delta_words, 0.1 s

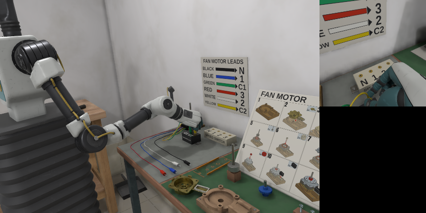R 118 398 1060, 16 77 62, 97 0 -25, 0, tips 15 36 124, 17 54 126, 6 44 74, -10 40 66, -21 39 59. Base. Camera 480, -3 26 96, 99 12 0

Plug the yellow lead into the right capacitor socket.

R left 1 down 1t501513496i502487495m501500497r500500497l501500497 B500500500
